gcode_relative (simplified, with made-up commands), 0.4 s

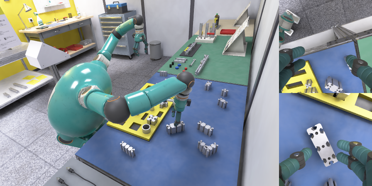R 503 -358 80, -12 13 -98, 26 96 9, 40, tips 0 -31 145, 12 27 146, -12 26 146. L 422 286 210, -1 0 -100, 84 54 -1, 67, tips 0 43 145, 12 -41 147, -12 -41 147. Base. Camera 317 -961 655, 3 84 -55, 99 -11 -11

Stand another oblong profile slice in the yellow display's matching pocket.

T1 G91 G1 X-1.2 Y2.8 Z1.9 A-6.1 B-5.7 C18.8 S38.0
T1 M100 (thumb) 0.0 -2.0 0.6
T1 M100 (index) 0.0 2.7 1.6
T1 M100 (middle) 0.0 4.0 1.6
T2 G91 G1 X0.0 Y0.0 Z0.0 A0.0 B0.0 C0.0 S67.1
